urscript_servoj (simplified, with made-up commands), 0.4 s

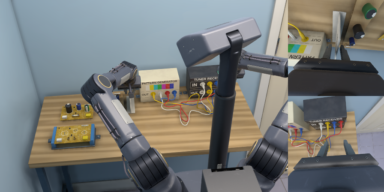R joints 33 40 60 97 -79 56 -127, 586 -196 187, 52 0 -85, 0 -100 0, 50. L joints 21 54 34 70 -66 44 31, 697 248 88, 48 0 -88, 0 100 0, 28. Torso joints 539. Base. Camera -735 232 1165, 79 -3 -61, -7 -100 -4
right: servoj([0.5815, 0.6958, 1.0429, 1.7005, -1.3764, 0.9844, -2.2238])
right: rq_move(139)
left: servoj([0.3678, 0.9494, 0.5863, 1.2289, -1.1490, 0.7720, 0.5383])
left: rq_move(190)
set_torso([0.539])
set_base([0.000, 0.000, 0.0000])

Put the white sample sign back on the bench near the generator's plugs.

left: servoj([0.3654, 0.9464, 0.5811, 1.2345, -1.1572, 0.7635, 0.5474])
left: rq_move(255)
